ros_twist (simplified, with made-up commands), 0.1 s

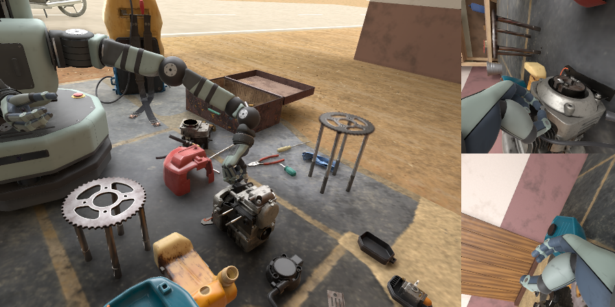R 473 111 422, 48 83 29, 86 -37 -37, 34, tips 13 16 105, 19 63 105, 6 62 105, -9 34 55. L 534 540 136, 49 13 -86, -12 99 8, 0, tips 15 -32 90, 16 -46 91, 5 -38 53, -8 -36 47. Camera 1103 145 646, -73 46 -51, 50 86 6

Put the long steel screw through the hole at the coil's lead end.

right_twist: {linear: {x: 0.000, y: 0.000, z: 0.000}, angular: {x: 0.00, y: 0.00, z: 0.00}}
right_gripper: {position: 0.033}
right_thumb: {thumb_x: 0.000, thumb_y: 0.000, thumb_z: 0.000}
right_index: {index_x: 0.000, index_y: 0.000, index_z: 0.000}
right_middle: {middle_x: 0.000, middle_y: 0.000, middle_z: 0.000}
right_ring: {ring_x: 0.000, ring_y: 0.000, ring_z: 0.000}
left_twist: {linear: {x: -0.005, y: -0.005, z: 0.005}, angular: {x: 0.05, y: 0.22, z: 0.04}}
left_gripper: {position: 0.000}
left_thumb: {thumb_x: 0.000, thumb_y: 0.000, thumb_z: 0.000}
left_index: {index_x: -0.004, index_y: -0.010, index_z: 0.011}
left_middle: {middle_x: 0.000, middle_y: 0.000, middle_z: 0.000}
left_ring: {ring_x: 0.000, ring_y: 0.000, ring_z: 0.000}
